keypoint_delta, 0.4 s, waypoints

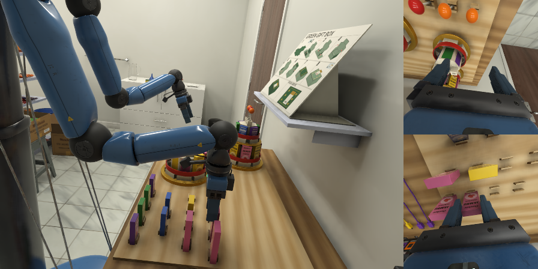R 75 423 583, 0 100 0, 3 0 100, 43. L -28 357 1269, 40 91 -3, 7 0 100, 92. Base. Camera 523, 4 33 94, 99 -11 0

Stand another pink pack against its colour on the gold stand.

R495469509500500505500500496 B500500500
